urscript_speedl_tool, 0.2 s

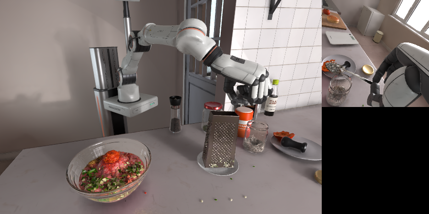R 285 200 513, 28 96 8, 82 -20 -53, 0, tips 24 54 155, 26 76 157, 9 62 98, -14 58 87, -30 57 79. Camera 408, -1 35 93, 100 3 0

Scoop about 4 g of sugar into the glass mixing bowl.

speedl(in_tool([-0.090, -0.102, -0.073, -0.04, 0.04, 0.18]), a=5)
rq_move(255)
set_thumb([0.000, 0.000, 0.000])
set_index([0.000, 0.000, 0.000])
set_middle([0.000, 0.000, 0.000])
set_ring([0.000, 0.000, 0.000])
set_little([0.000, 0.000, 0.000])
